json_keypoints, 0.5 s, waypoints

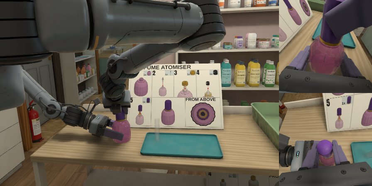R 508 90 125, 56 50 -66, 67 -74 0, 37. L 510 86 35, 57 -76 -31, -80 -60 0, 75. Base. Camera -92 -607 420, 69 68 -24, 69 -72 -4
{"right": {"points": [441.1, 29.5, 204.5, 489.5, 110.8, 125.4, 527.3, 68.6, 125.5]}, "left": {"points": [441.5, 177.5, 71.6, 472.1, 57.7, 34.9, 548.0, 114.7, 34.6]}, "base": [0.0, 0.0, 0.000]}

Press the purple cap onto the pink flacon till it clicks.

{"right": {"points": [441.0, 28.6, 204.6, 478.3, 122.0, 125.3, 538.2, 55.3, 125.6]}, "left": {"points": [441.5, 177.5, 71.4, 464.6, 52.0, 34.7, 555.6, 120.5, 34.4]}, "base": [0.1, 0.3, 0.000]}
